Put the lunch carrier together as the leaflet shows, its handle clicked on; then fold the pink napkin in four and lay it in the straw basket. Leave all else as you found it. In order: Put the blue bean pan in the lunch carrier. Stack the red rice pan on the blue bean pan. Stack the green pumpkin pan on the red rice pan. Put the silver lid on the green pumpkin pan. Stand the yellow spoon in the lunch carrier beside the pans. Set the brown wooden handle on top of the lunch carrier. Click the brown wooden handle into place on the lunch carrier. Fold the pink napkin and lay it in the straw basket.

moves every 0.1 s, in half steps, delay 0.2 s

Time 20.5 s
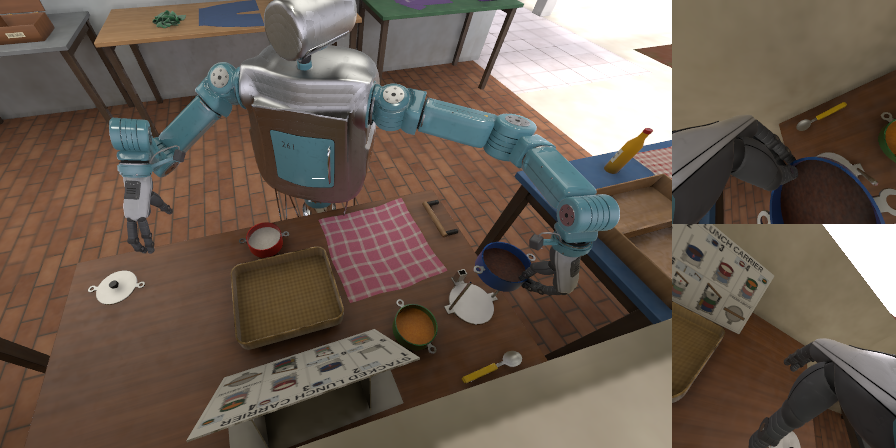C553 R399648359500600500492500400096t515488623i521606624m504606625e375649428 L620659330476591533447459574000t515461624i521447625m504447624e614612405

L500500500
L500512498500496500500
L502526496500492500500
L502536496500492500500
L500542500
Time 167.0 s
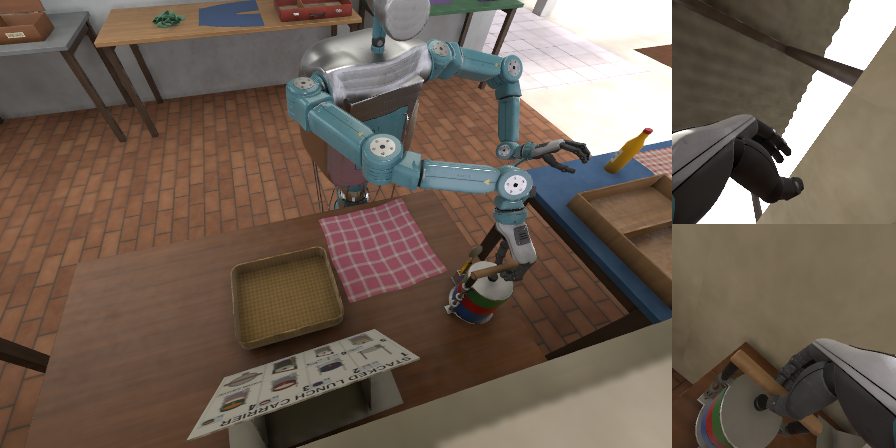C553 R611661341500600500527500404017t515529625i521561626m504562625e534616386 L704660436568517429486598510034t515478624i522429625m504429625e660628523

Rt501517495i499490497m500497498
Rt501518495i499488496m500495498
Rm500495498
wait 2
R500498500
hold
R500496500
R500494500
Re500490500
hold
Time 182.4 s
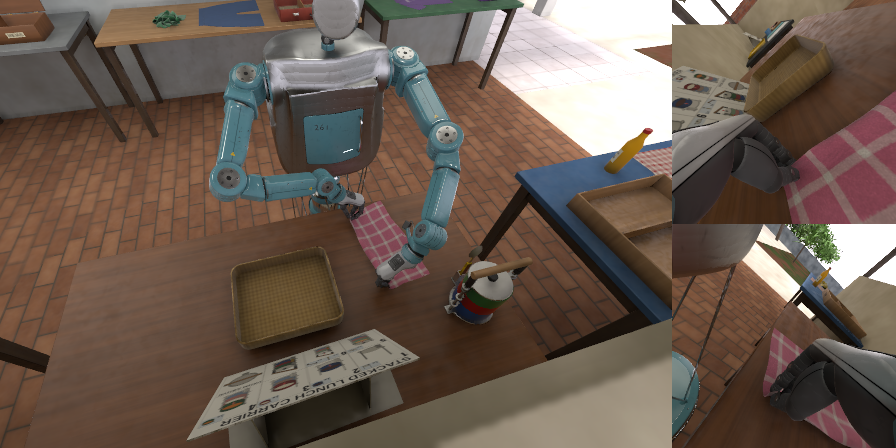C553 R523712425500600500599500516000t514535623i521545624m504546625e434644396 L546712357500600500587500549000t516465624i521452625m507451625e586635429

Rt503506498i500505500m500510500 Lt500493497i500498500m497494500
R498500500t502489501i501524502m500521501 L500500498t499511500i500479501m497478501
R496500498t501482501i501528501m500524501 L496500498t499517500i499473502m498475501
R492500496t500481501i499526500m500518500 L490500496t499519501i499475499m499479500
R488498495t500490501i499512500m500512500 L486500495i499487498m500490499
R484498495 L484498495t500504500m500497499
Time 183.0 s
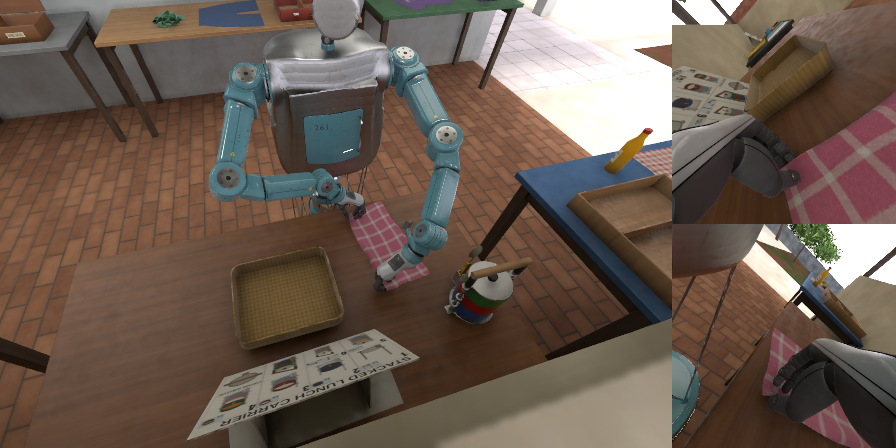C553 R523712425500600500599500516022t515527624i522564626m504564626e434644396 L546712357500600500587500549023t516472624i522436627m504433626e586635429

R480498493 L480498493i500499500
R478498491 L478498491
R476498491 L476500493
R480494493 L480494495
R488488497 L488486497
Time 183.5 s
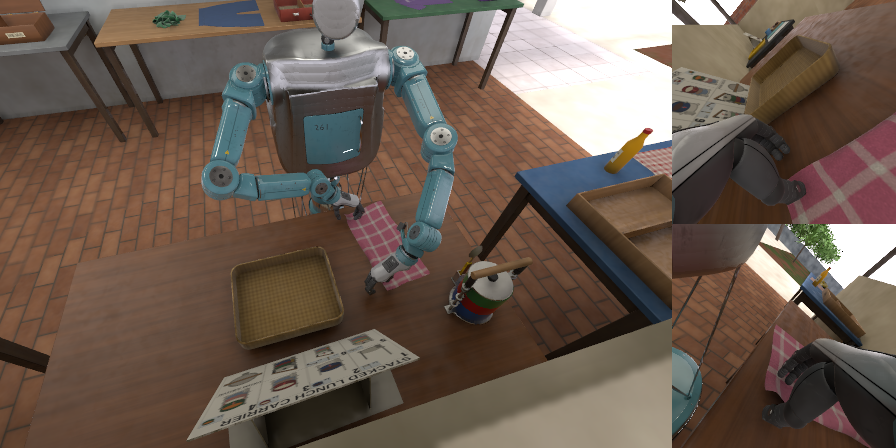C553 R518712424500600500599500516044t515517625i521577626m504576626e429642396 L541712355500600500587500549045t515483624i521423625m504424625e581635427

R494478498 L494476496
R496464498 L496466496
R494458496 L494458496e512466493
R492462496 L494460498e512466495
R494472498 L496472498e508476498
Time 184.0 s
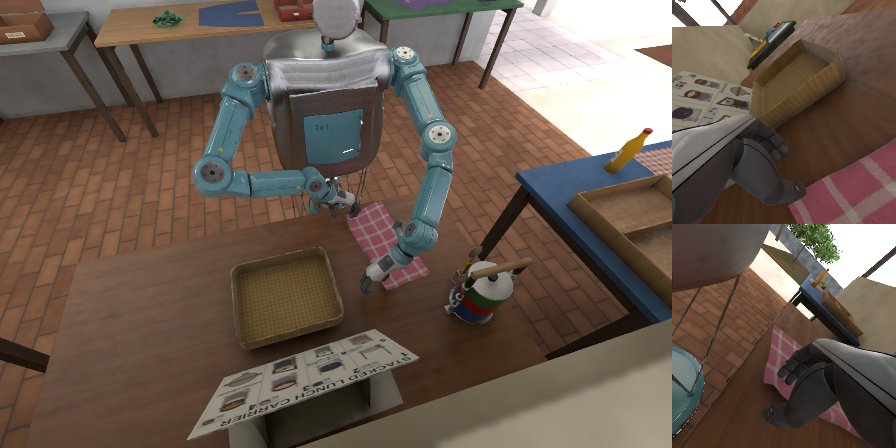C553 R515707422500600500599500516044t515517625i521577626m504576626e425639396 L538707354500600500587500549044t515483624i521423625m504424625e581632426

L498488500
hold
hold
hold
hold
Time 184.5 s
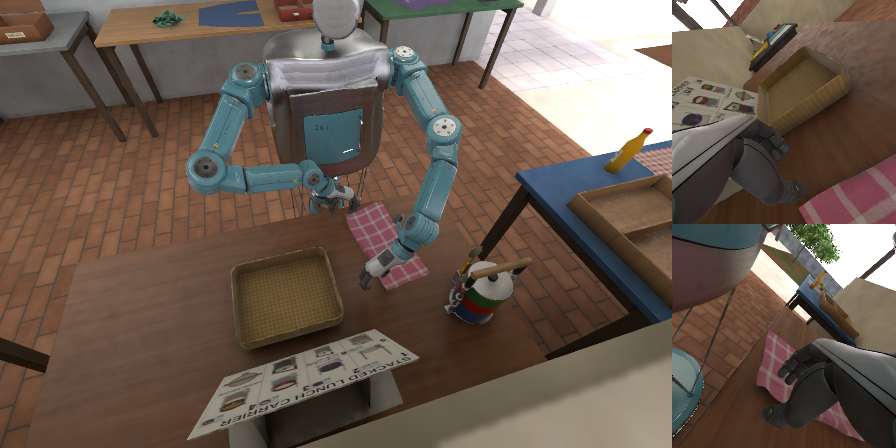C553 R514701422500600500599500516044t515517625i521577626m504576626e423635395 L537701354500600500587500549044t515483624i521423625m504424625e582627425

Le502518506
Le504532510
Le502534510
L500500500e500532510
Le496532508
Le494532508
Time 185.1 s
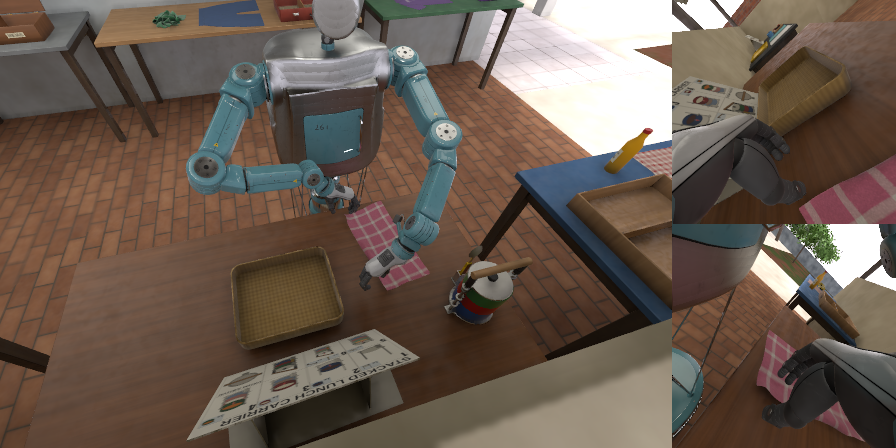C553 R514701422500600500599500516044t515517625i521577626m504576626e423635395 L537701354500600500587500549044t515483624i521423625m504424625e583632427

Le492530508
Le490530508
Le486530509
Le482530509
Le480530509
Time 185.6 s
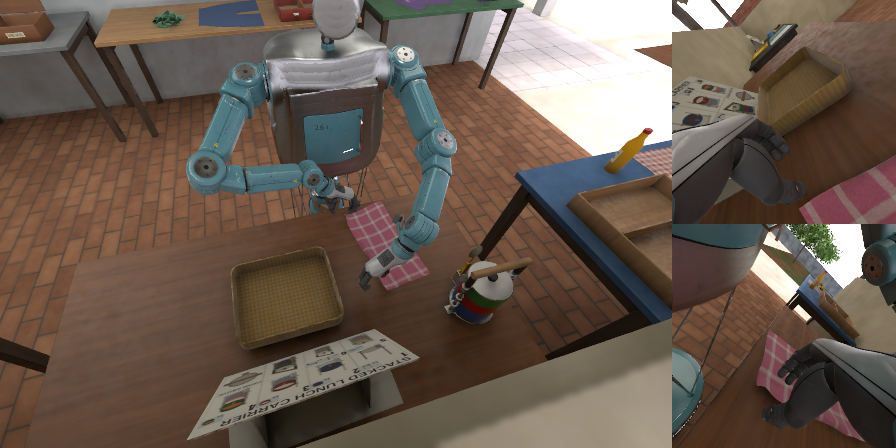C553 R514701422500600500599500516044t515517625i521577626m504576626e423635395 L537701354500600500587500549044t515483624i521423625m504424625e581640429

R504496496500504500500t500497500i500503500m500503500 L504496508500494500500t500503500i500497500m500497500e501532516
R513486483500514500500 L513486525500484500500
R523480471500526500500 L526482547500470500500
R532484460500536500500 L535486570500458500500e584550576
R538492452500544500500 L540492586500448500500
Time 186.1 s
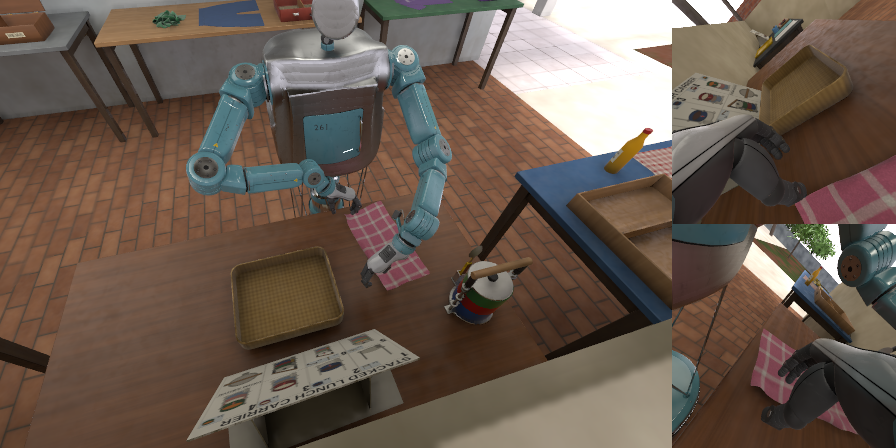C553 R515699420500600500600500509049t515515625i521579626m504579626e424635395 L539699357500600500583500556049t515485624i521421625m504421625e582649434

R541496446500552500500 L543494594500442500500
R545498440498556500500e544524500 L543498600500440502500
R547502438498556500500e552522501 L545500598500440502500
R547506438498556500500e554524505 L545504594502440502500
R543514442500554500500e557528509 L540510588502444500500
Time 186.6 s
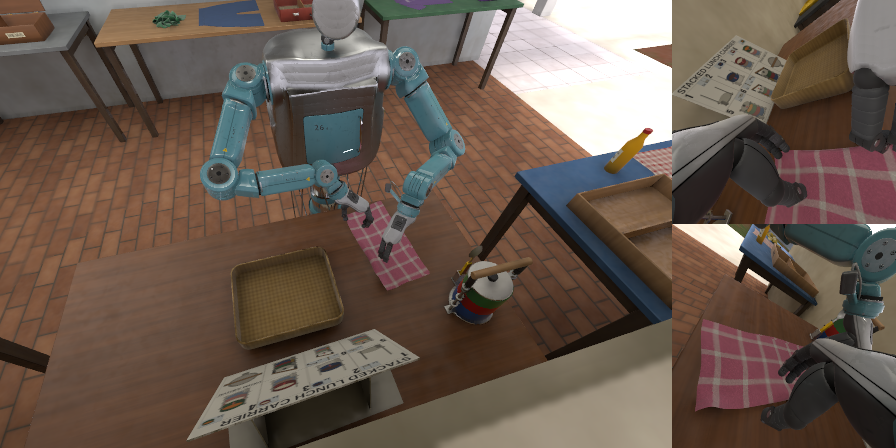C553 R526697406500600500594500465050t515514625i521579626m504579626e431640395 L550698381500600500545500589050t515486624i521421625m504421625e603660457

R538520450500548500500e555528509 L536518580500450500500
R526526465498534500500e541524510 L527526557500464500500
R517528479498520500500 L516528535502478500500
R506518490 L505518516
hold
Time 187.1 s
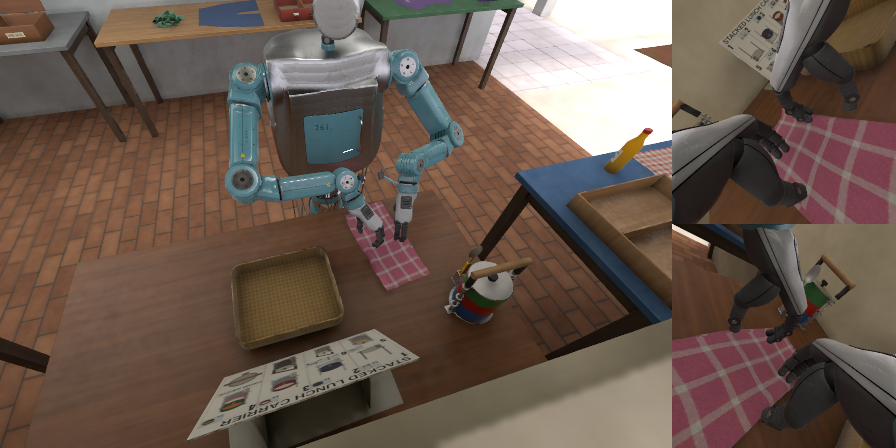C553 R536702393499600501572501431050t515514625i521579626m504579626e445647397 L560702401500600499504501600050t515486624i521421625m504421625e609666479

R500502500 L500502500500500500500
hold
L500500500
hold
hold
R500510498 L500510502500498500500
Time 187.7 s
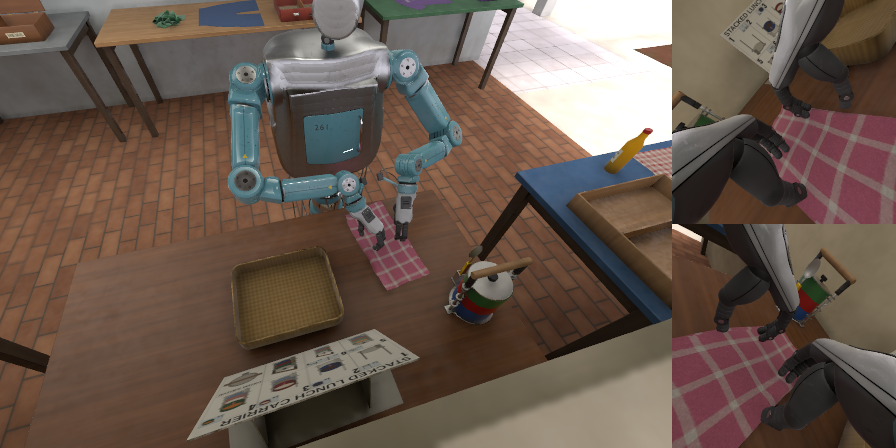C553 R536704392500600500571500430050t515514625i521579626m504579626e446648398 L560704402500600500501500600050t515486624i521421625m504421625e609667481

R504526494500496500500 L500526506500496500500
R504536494500494500500 L498538508500494500500
R502538496 L498540506
R502532498500498498500 L500532504500498500500
R502524500 L500524500
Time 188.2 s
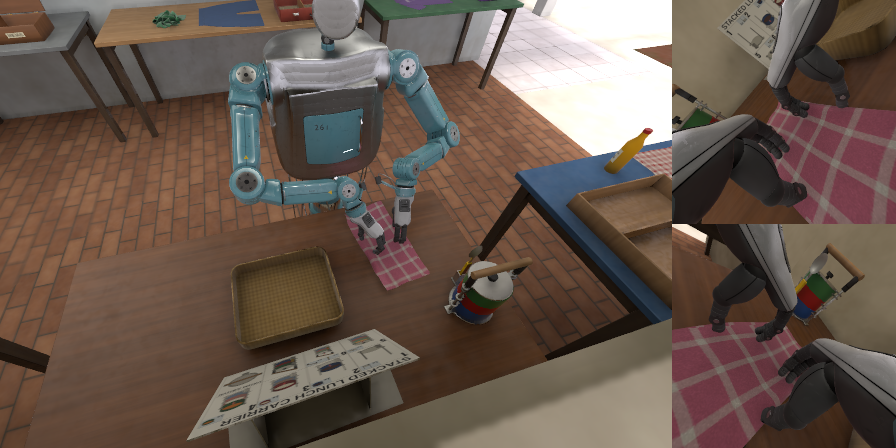C553 R537709391499600500573501432050t515514625i521579626m504579626e446650399 L560709403500600500498500600050t515486624i521421625m504421625e608668483

R500518500 L500518500
R500516500 L500516500
R498518500 L502516502
R498518500500500502500m501501500
Rt501501500 Lt501499500
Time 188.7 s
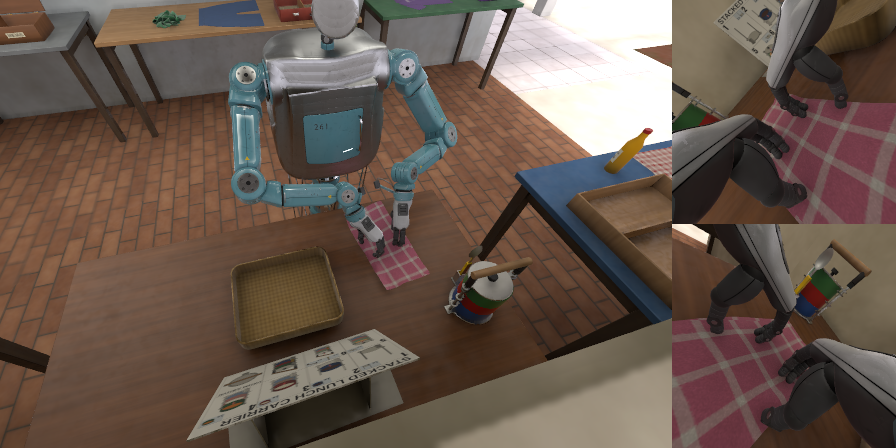C553 R537713391501600500573499432050t514513625i521579626m504578625e447652400 L560713403500600500498500600050t515486624i521421625m504421625e606669485

hold
Rm500502501 Lm500499501
Rt501502500i500501500
Rt501504500i500497500m500498501 Lt501496500i500503500m500503500
Rt501505500i500495500m500495500 Lt501495500i500505500m500505500
hold
Ri500495500m500495500 Li500505500m500505500
Rt501501500i500495500m500495500 L502516502i500505500m500505500
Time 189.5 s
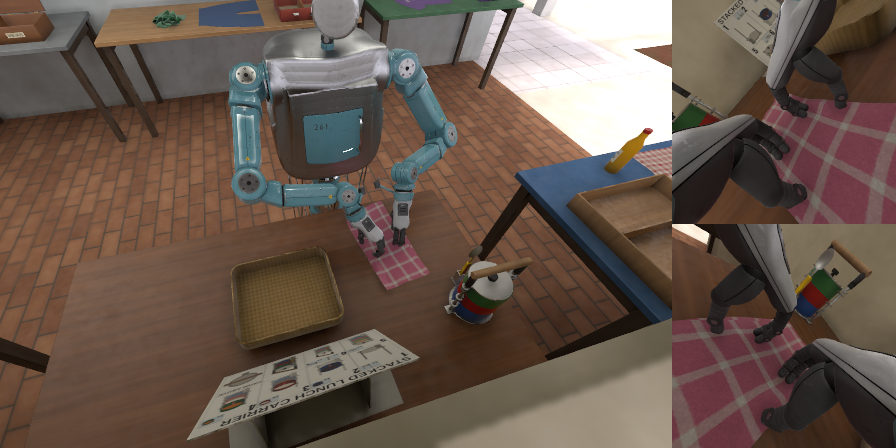C553 R537713391500600500574499432048t514513624i521577625m504576625e447652400 L560713403500600499498501600048t515486624i521423625m504424625e606670485

Ri500495500m500495500 Li500505500m500505500
Ri500495500m500495500 Lt501500500i500505500m500505500
Ri500494500m500495500 Li500505500m500505500
Ri500494500m500495500 Li500506500m500505500
Ri500494500m500495500 Li500506500m500505500
Ri500499500m500495500 Li500506500m500505500
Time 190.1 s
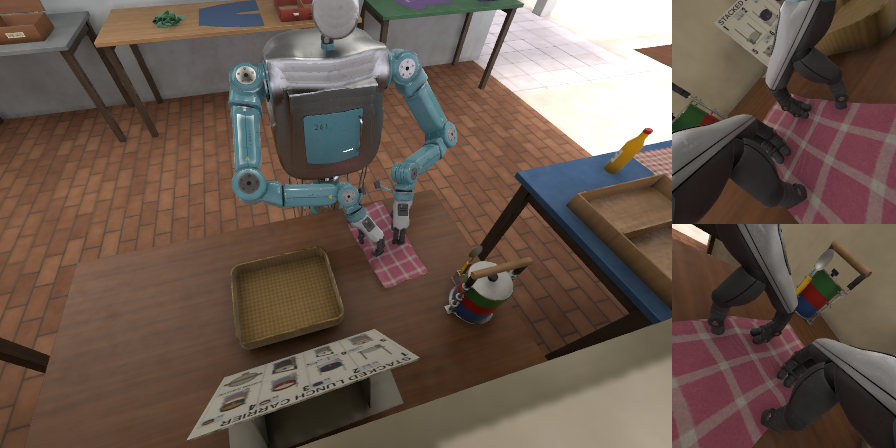C553 R538713391501600499574499432044t514512624i521573626m504569625e447652400 L560713403500600499498501600043t515487624i521428626m504431625e606670485

Rm500495500 Li500501499m500505500
Rm500494500 Lm500505500
Rt501509500i500494499m500498499 Lm500505500
Rt502519498i499488497m500495498 Lt501493500i500503499m500502499
Rt503529495i499482495m500492497 Lt502483498i499509498m500504498
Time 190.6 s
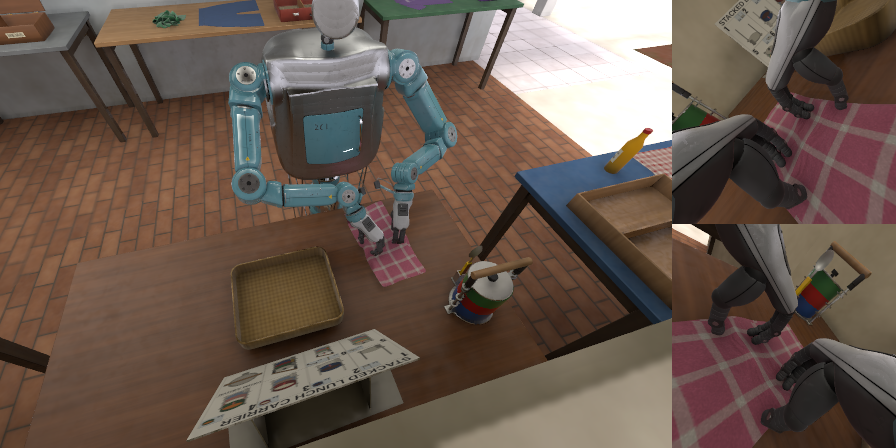C553 R538713391501600499574499433039t514512624i521570626m505564626e447652400 L560713403500600499498501600038t514487624i521431625m504437625e606670485

Rt503528493i499482494m500491497 Lt503473495i499515496m500507497
Rt503520494i500488496m500492498 Lt503472494i499514496m500508497
Rt501512496i500492498m500494499 Lt502479495i500511497m500507498
Rt501511497i499492498m500494499 Lt501487497i500508498m500506499
Rt501512496i499491498m500494499 Li500508498m500506499
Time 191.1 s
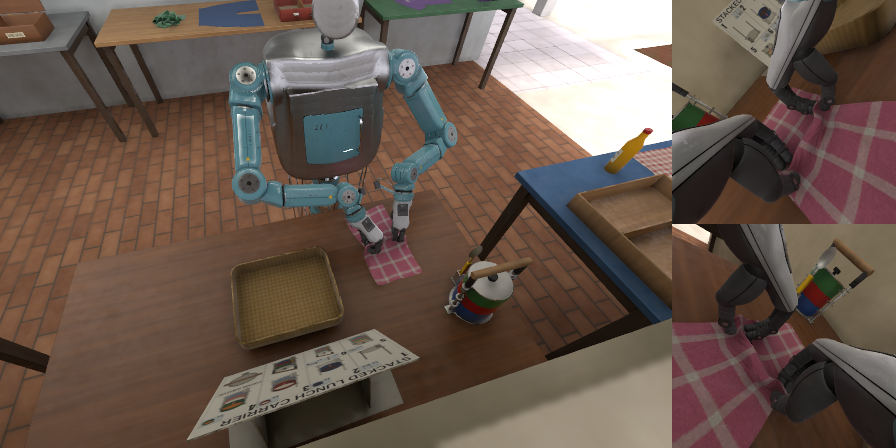C553 R537714391500600500574500432002t516537620i521553621m505555622e447653400 L560714404500600500498500600007t516466621i520444622m504444622e606670485

Rt501514496i499489497m500493499 L502510502t501489497i499509498m500507499
Rt502515495i500488496m500493498 Lt501488496i499511497m500507499
Rt502517494i500487495m500492497 Lt501487496i499512497m501507499
Rt502518493i499486495m500492497 Lt501486495i500513496m501507499
Lt501484494i500513495m500507498
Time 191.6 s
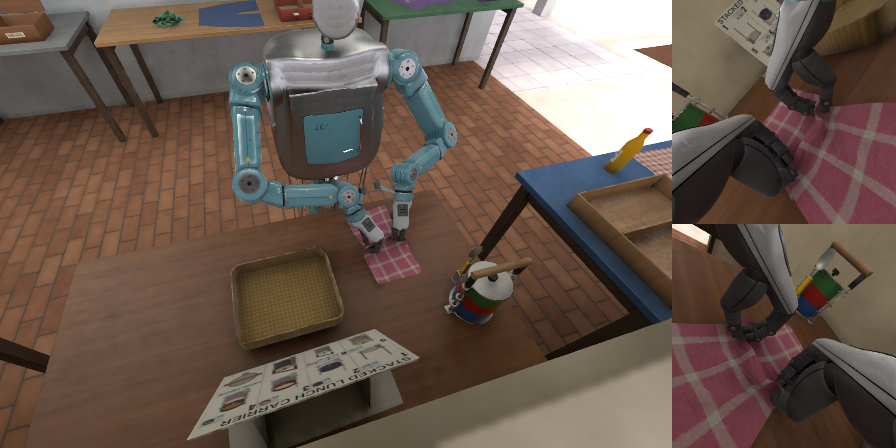C553 R538714391501600500574499432000t516536622i521551623m504551623e447653401 L560714403499600499498501600000t516462621i520446623m504450622e606670485

Rt501520493m501492498 Lt502483494i500514495m500507498
Ri499485494 Lm500507497
Rt502521492m501492497 Lt501482493i499515494m501507497
Rt502522492i500484494 Lt501481492m501507497
Rt503523491i501484493m501492496 Lt500480492i495514494m501507497
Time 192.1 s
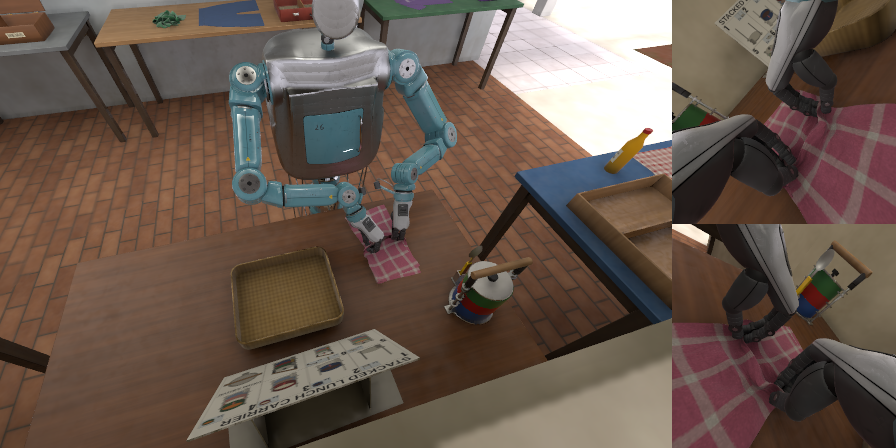C553 R538713391501600500574499432000t516535623i520550624m504547624e447653400 L560713403500600499498501600000t517462622i522449624m504454624e606670485

Rt503524491i501484493m502492496 Li492512495
Ri500483493 Li494513494
Li499516493
Rt502526490i499483492
Ri499483492 Li500517492
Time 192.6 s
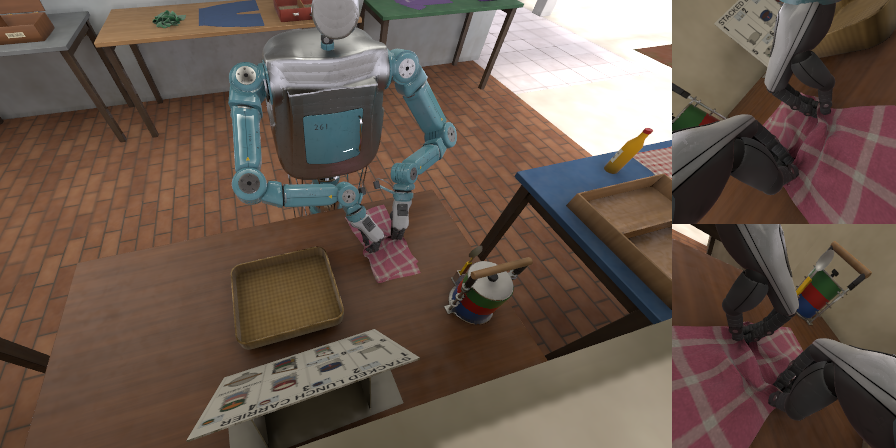C553 R538713391501600500574499432000t516534624i520549625m503546624e447652400 L559713403499600499498501600000t518461622i518447625m505456624e606670485

Lt496480492i494516493
hold
Rt502527490 Li499518492
hold
hold
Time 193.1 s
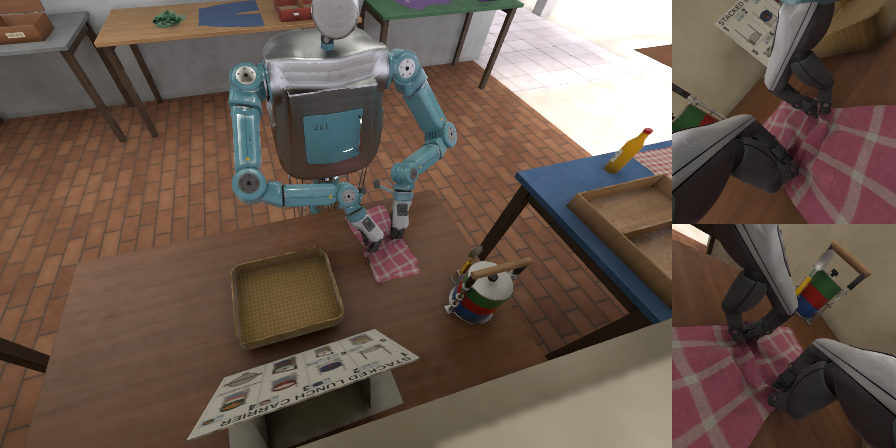C553 R538713391501600500574499432000t516533624i521548625m503546624e447652400 L559713403499600499498501600000t519460622i517448625m505460621e606670485

hold
Rt502527489 Li501518492
R492510498 L504508504
R492490498e496488492 L504490504
R494466498e495478486 L504464502
R498440498e495468482 L502438502t497481492
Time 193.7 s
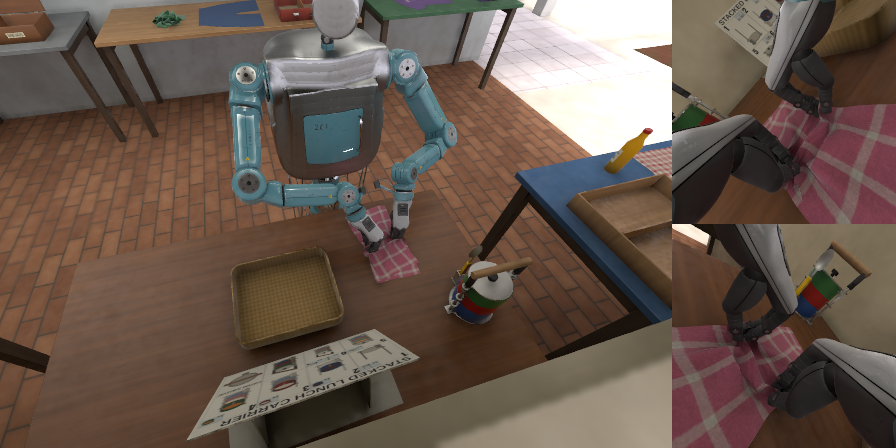C553 R538713391501600500574499432000t516534624i521548625m503546625e447652400 L560713403499600499498501600000t521460622i520448625m505460622e606670485

R498434500 L502432502
R498444498 L502446500
R498464498 L502466500
R498484498 L502486500i499519491
hold
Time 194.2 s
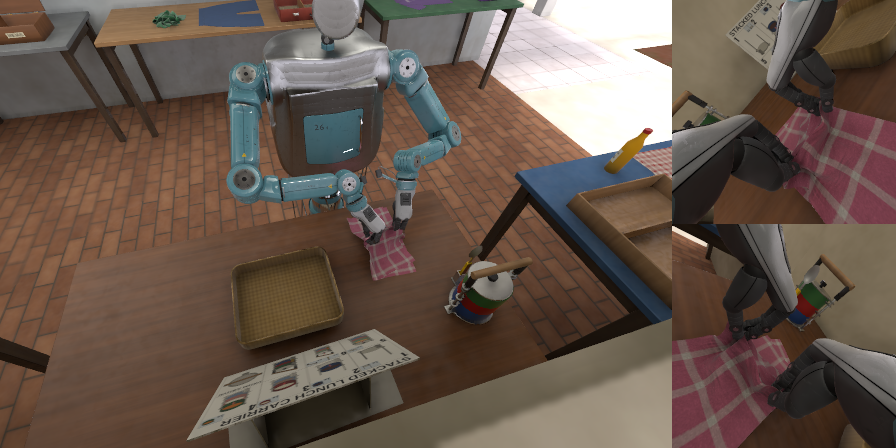C553 R537700391500600500573500432000t516534624i521548625m503546625e446646397 L560700404500600500498500600000t521459622i521447626m505460622e608667481

L502500500
hold
hold
hold
R498478498 L502478502
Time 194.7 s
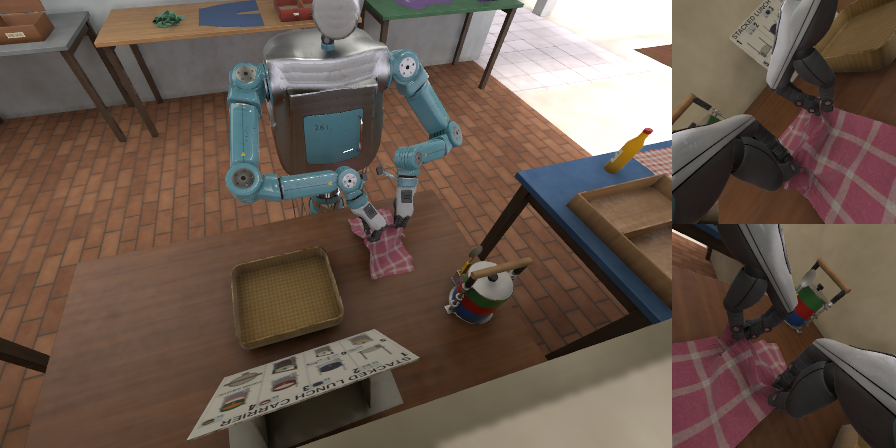C553 R537698391500600500574500432000t516534624i521548625m503546625e446645396 L560698403500600500498500600000t521459622i519447626m505460622e609667480

R498450498 L502452500
R498424496 L502426500
R496410498e501450480 L500410500
R496402498e503442480 L500400500
R498398498e505444482 L502398500
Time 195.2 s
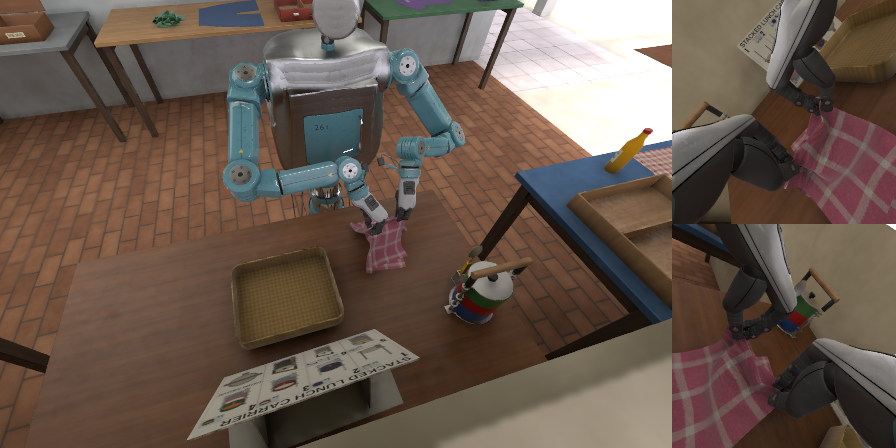C553 R537686391500600500573500432000t516534624i521548625m503546625e446641394 L560686404500600500498500600000t521459622i519447626m505460621e609665477

R498400498e507446484 L502400500e509452435
R498406498e509448488 L502406500e523430437
R498422498e508456492 L502424500e526428451
R498444500e506468494 L502444502e521442469
R498470500 L502470502e511466483
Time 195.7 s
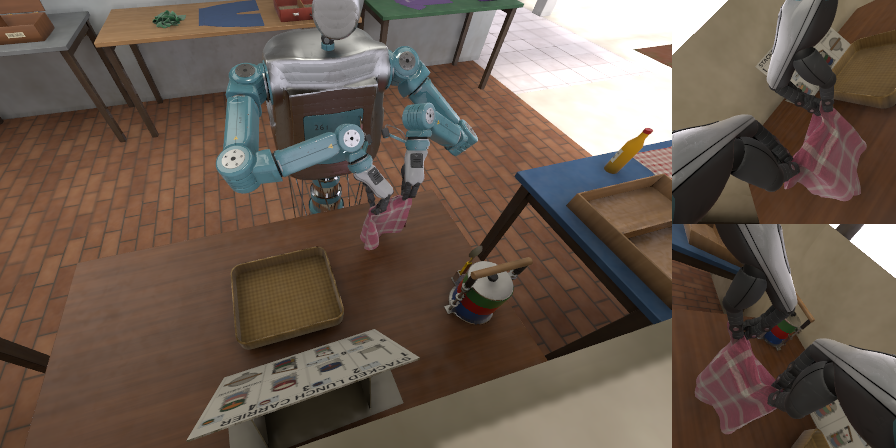C553 R537661391500600500573500432000t516534624i521548625m503546625e448627390 L560661403500600500498500600000t521459622i519447626m505460621e612654461

Le504486494
hold
hold
R498500498
hold
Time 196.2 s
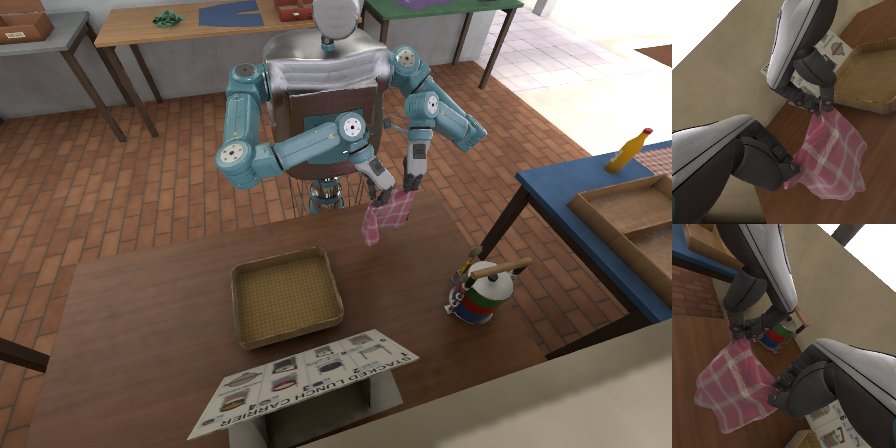C553 R537655391500600500573500432000t516534624i521548625m503546625e449623389 L560655404500600500498500600000t521459622i519447626m505460621e614646457

hold
hold
hold
hold
hold
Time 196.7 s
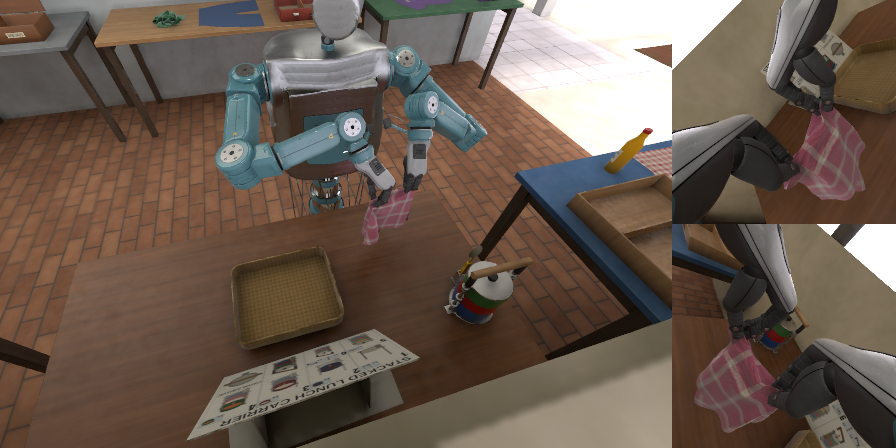C553 R537655391500600500573500432000t516534624i521548625m503546625e449622389 L560655404500600500498500600000t521459622i519447626m505460621e615646457

hold
hold
hold
hold
hold
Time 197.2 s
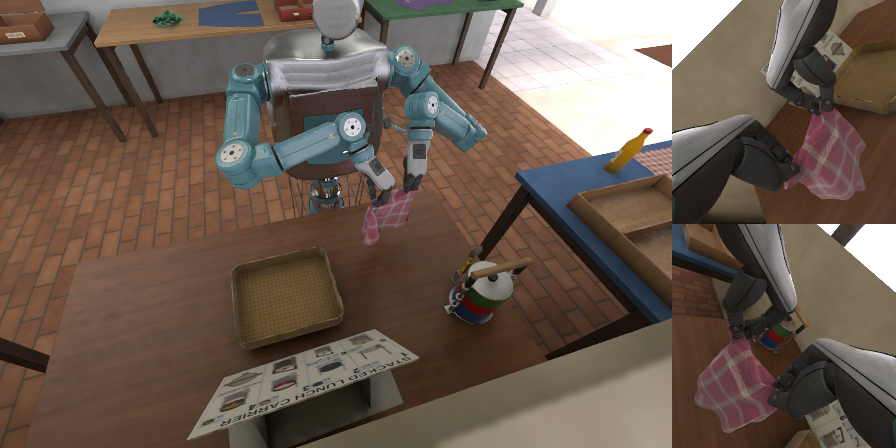C553 R537655391500600500573500432000t516534624i521548625m503546625e449622389 L560655404500600500498500600000t521459622i519447626m505460621e615646457

hold
R498500498498500502500 L502502500500500502500
R498500498498500504500 L502506500498500504500e513494515
R500498498496500508500 L502510502494500510500
R500498500494500510500 L504514502491500516500
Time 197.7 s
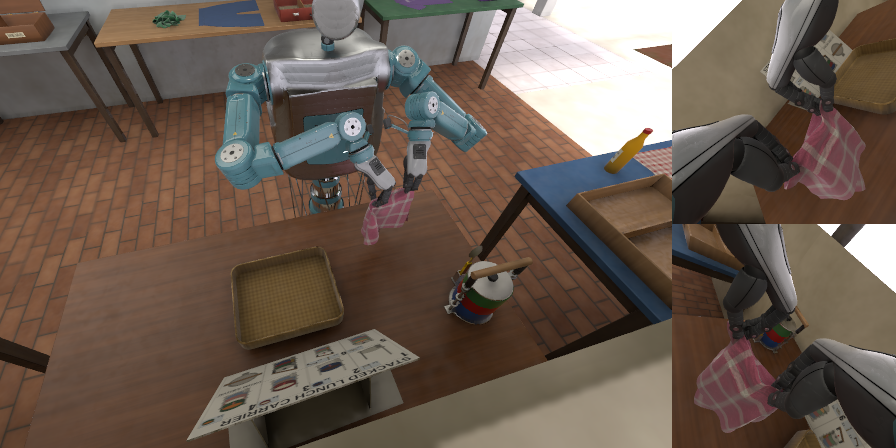C553 R537655391499600499574500432000t516534624i521548625m503546625e449622389 L560655403499600500498500600000t521459622i519447626m505460621e615646457

R500498500493500512500 L504520502489500523500
R500496500491500516500 L502524500487500525500
R502494500491500520500 L500528500485500529500
R502494500489500521500 L498528500484500533500
R502494502489500521500 L498530498482500535500
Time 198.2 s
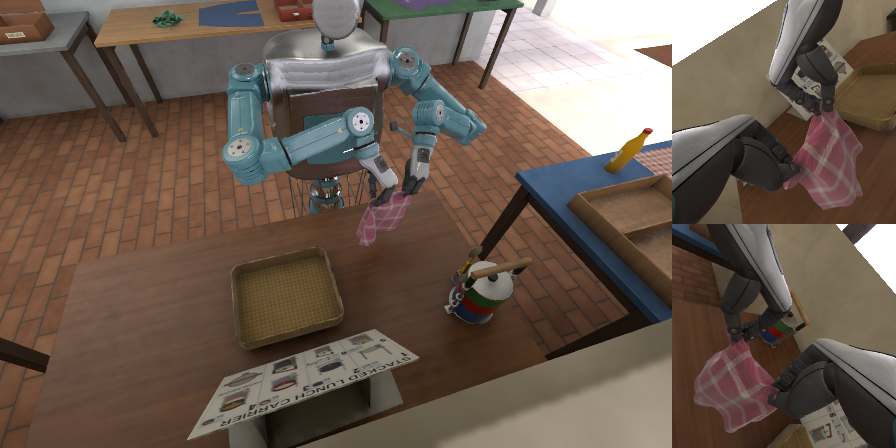C553 R537655391488599494573504432000t516534624i521548625m503546625e454619389 L560660403481598490497509600000t521459622i519447626m505460622e619649469

R502494502487500523500 L494530496480500535500
R502494502489500523500 L492530496482500535500
R504494502489500521500 L492528494484500533500
R502496500489500519500e533470510 L490526494483498531500
R502496500491500518500 L490524494483498529500
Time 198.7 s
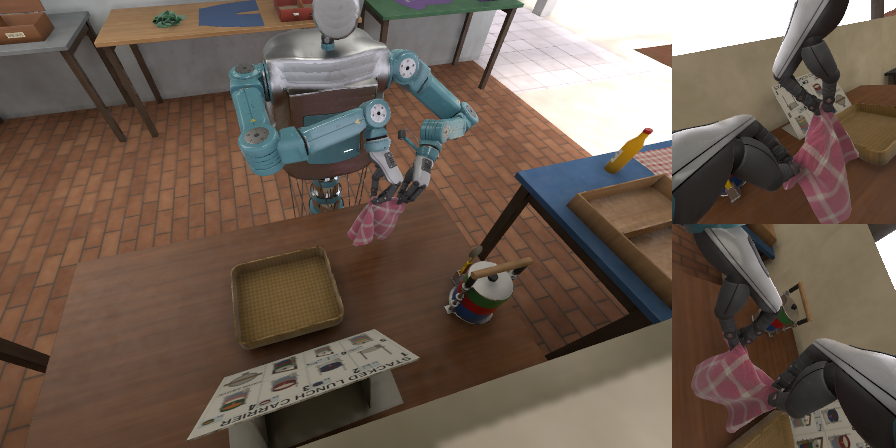C553 R537653391470594484572512431000t516534624i521548625m503546624e464613391 L557667402453585476492523597000t521459622i519447626m505460622e621655490

R502496502493500514500e527470511 L490520494487500525500
R502496502495500512500 L492514494491500518500
R500498500496500508500m502492496e512472507 L494510496493500512500
R500498500498500504500 L496506498494500508500
R500498500498500502500 L498504500
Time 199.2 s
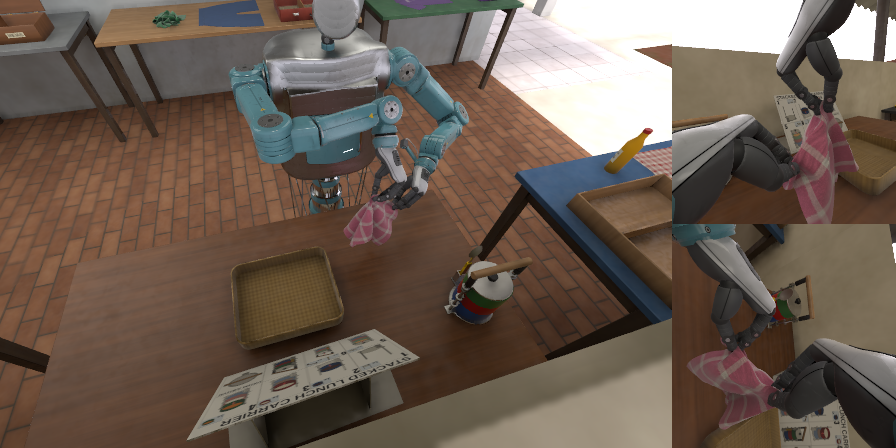C553 R537652391457587478570517430000t516534624i521548625m503546624e472606394 L553671400436569467486532594000t521459622i519447626m505460622e617660500

hold
hold
hold
hold
hold
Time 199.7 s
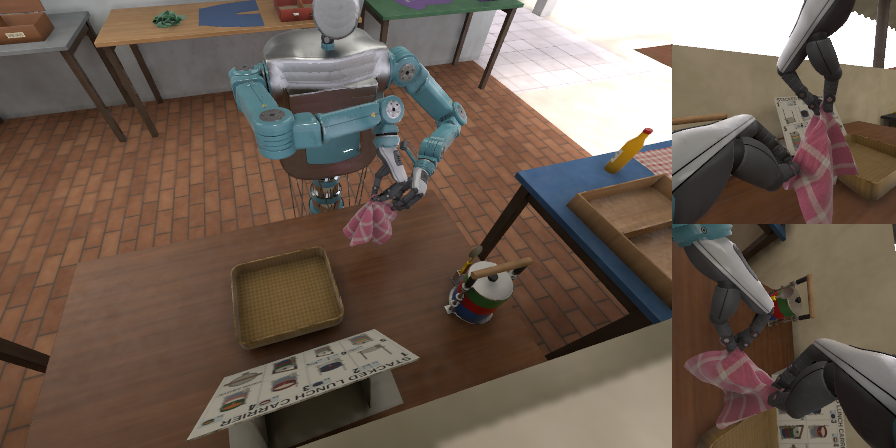C553 R537652391456586477569517430000t516534624i521548625m503545625e473603394 L553671400434567466485533593000t521459622i519447626m505460622e616660501

hold
hold
hold
hold
hold
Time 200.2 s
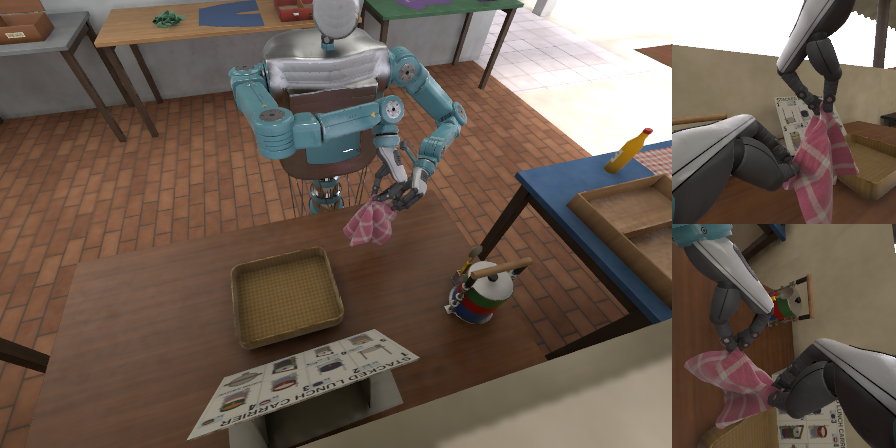C553 R537652391456587477569517430000t516534624i521548625m503545625e473603394 L553671400434567466485533593000t521459622i519447626m505460622e616660501

hold
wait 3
Lt497484493i500518493m500500499
Lt496501499i501500499m499484504
Lt494526503i500475502m499465506
Lt493538502i500463500m499457504
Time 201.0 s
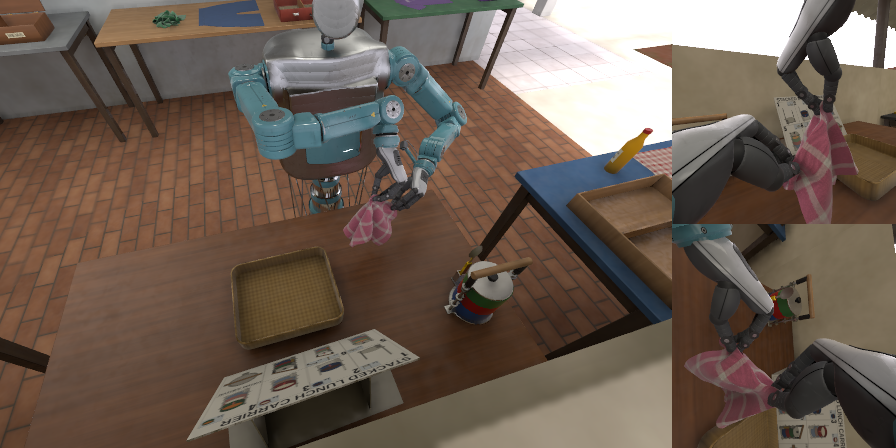C553 R537652391456587477569517430000t516534624i521548625m503545625e473603394 L553671400434567466485533593000t522460623i523448626m505459622e616660501

Lt497534501i499467499
Li499481498m500479498
hold
hold
hold
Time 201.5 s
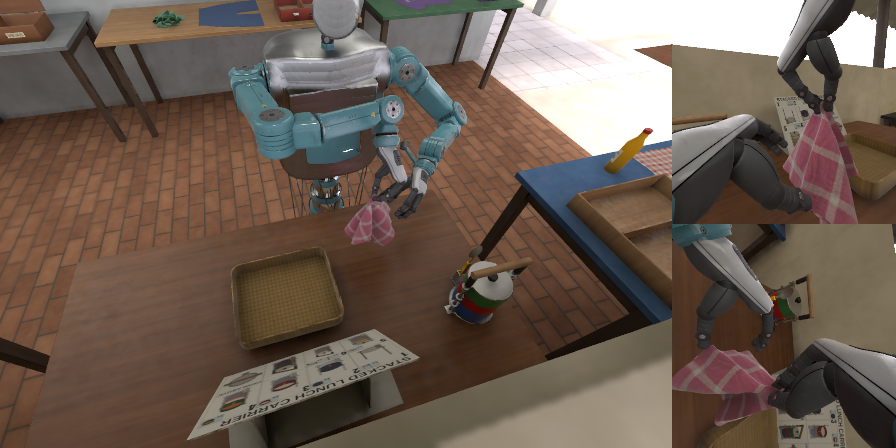C553 R537652391456587477569517430000t516534624i521548625m503545625e473603394 L553671400434567466485533593073t515498624i521409626m504411626e617660501

hold
hold
hold
hold
hold
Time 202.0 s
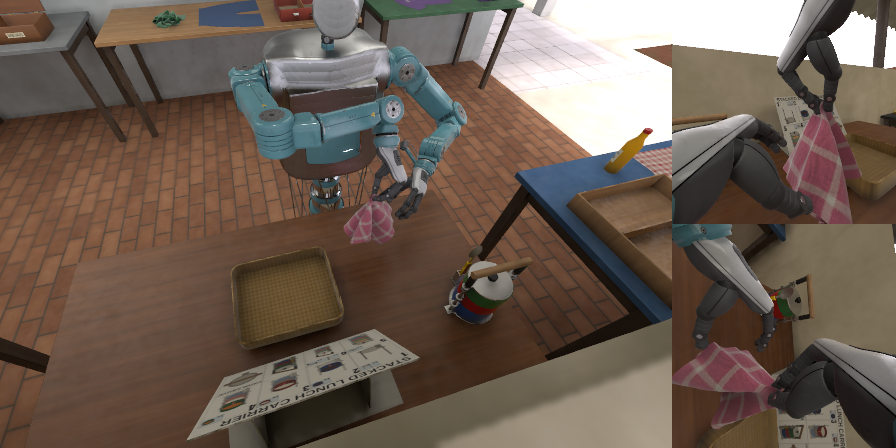C553 R537652391456587477569517430000t516534624i521548625m503545625e473603394 L553671400434567466485533593077t515499624i521408626m504407625e617660501

hold
hold
hold
hold
hold
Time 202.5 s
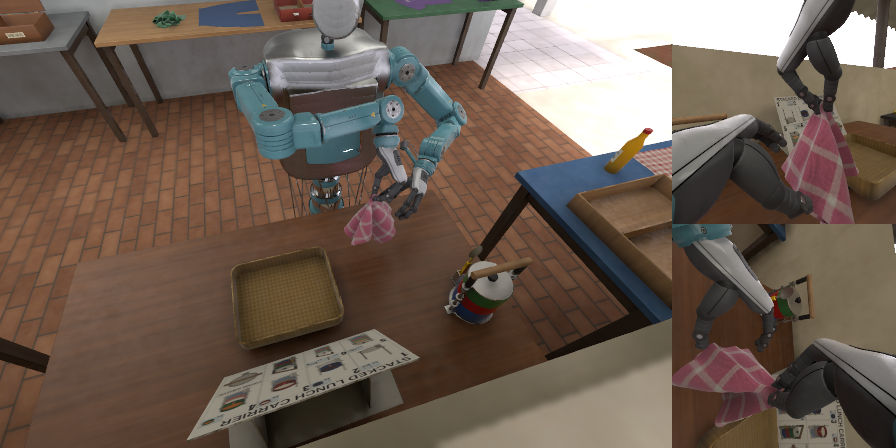C553 R537652391456587477569517430000t516534624i521548625m503545625e473603394 L553671400434567466485533593077t515499624i521408626m504407625e617660501

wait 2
L502500500m500499500
R498494498502500496500 L510500506492500502500t500506500i500494500m500494500
R496488494504500492500 L521500511484502503500t500511499i500488499m500488500
R494480492507502486500 L529498519476504503500i500491499m500490500
R492476490509502484500 L533494520468504506500i500496499
R491472488509502482500 L533492518464504506500i500499500
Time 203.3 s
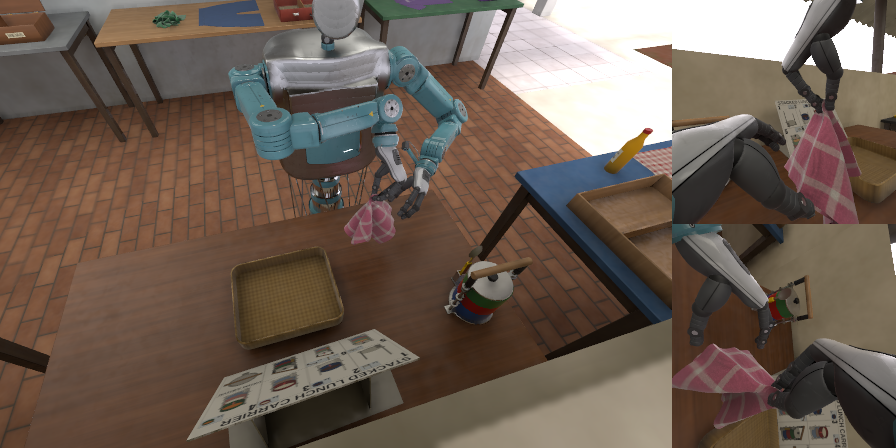C553 R537651391458588478570515430000t516534624i521548625m503545625e471603394 L555671401433564462485538591089t515505624i521400626m504401626e618658505

R491472486509502480500 L531488515464504506500
R489470487509502480500e453496488 L527484513464504508500
R489470489511502479500e455496490 L520480509464504508500
R491470488511502479500 L516478507464504506500
R489472487511502479500 L514474505462504506500
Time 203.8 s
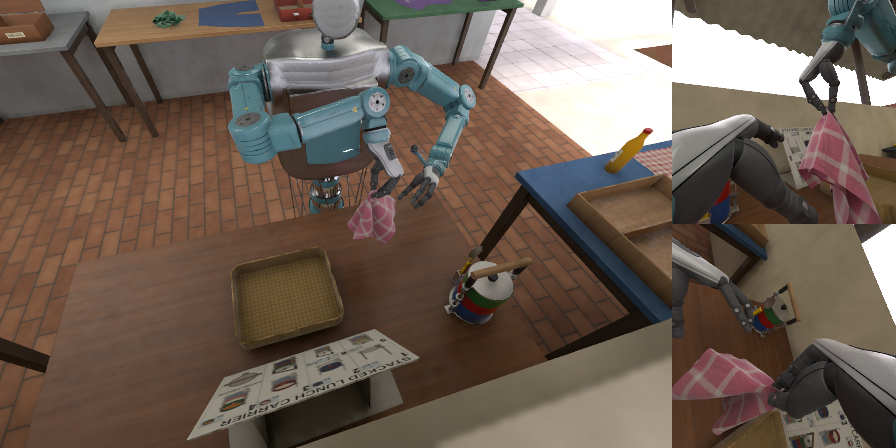C553 R535644388474596486571509430000t516534624i521548625m503545625e460603390 L563668405429547447486564576096t515510623i521396625m504396625e623649512

R489472487509502478500 L510472502464504506500
R489472487509502478500 L506472500464504508500
R489472487509502480500 L502470498464506508500
R491472486511502479500 L502468496464506506500
R491472488511502479500 L502468494464504506500
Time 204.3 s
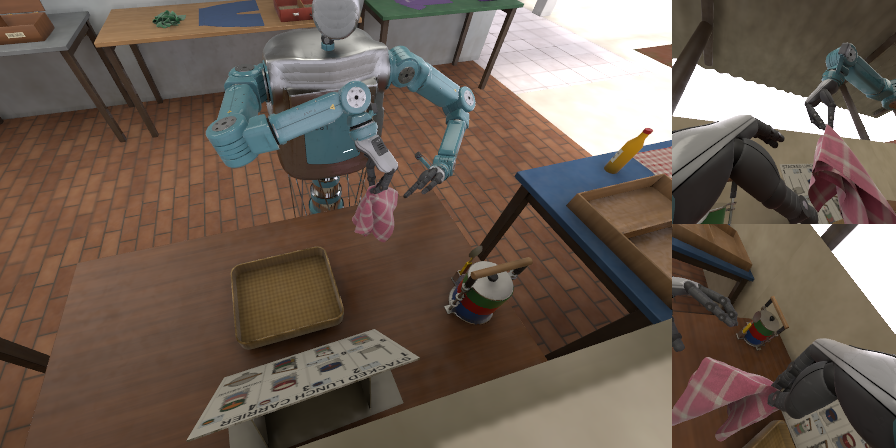C553 R533636385494600496571501429000t516534624i521548625m503545625e449605389 L566660406425523438484584551096t515510623i521396625m504396625e622651510

R489472489509502480500 L502468494464504506500
R489472489509502480500 L502468496464504506500
R491472486511502479500 L500468496464504506500
R489474487511502479500 L500468494464504508500
R489474487509502480500 L502468492464504508500
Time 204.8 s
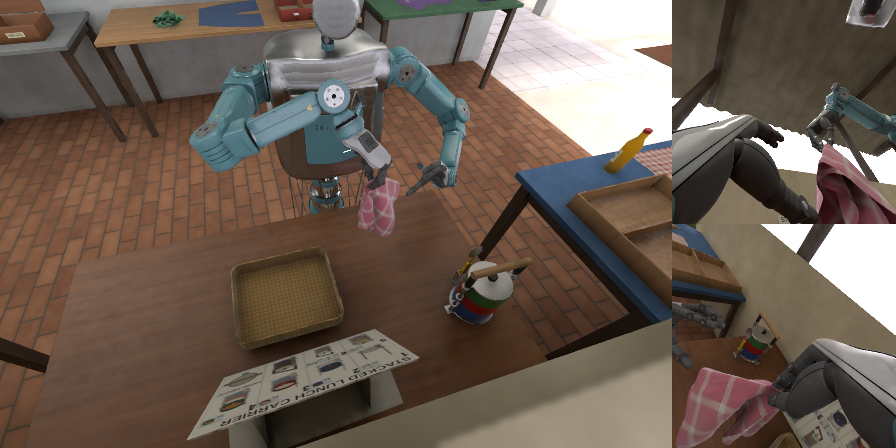C553 R531628382513599505569495428000t516534624i521548625m503545625e440608388 L567650404422498438481596522096t515510623i521396625m504396625e618658503

R491476488509502480500t502528489 L502468494466504506500
R494478490509502482500 L500470494468504506500
R494484492505502486500 L500476494474504505500
R496488494504502492500 L500484496482502503500
R498494498502500496500 L500490498490500500500
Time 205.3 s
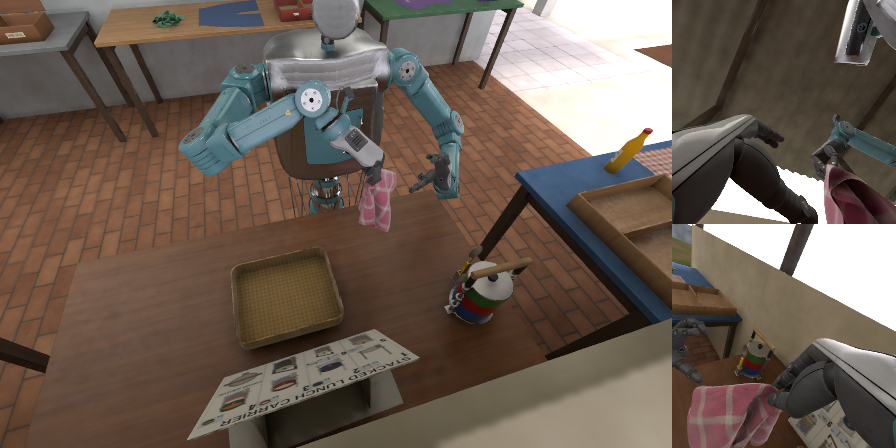C553 R530621379530594513566489426000t516534624i521548625m503545625e433611389 L567641403420475445476597492096t515510623i521396625m504396625e612665492

hold
R500500500
hold
hold
hold
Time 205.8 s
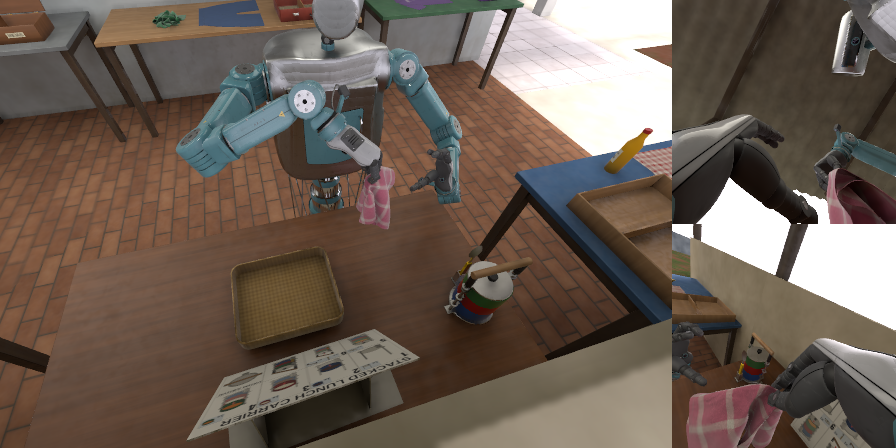C553 R529620379534593514565487425000t516534624i521548625m503545625e431612389 L567639403420469449474595483096t515510623i521396625m504396625e611666488

hold
hold
hold
hold
hold
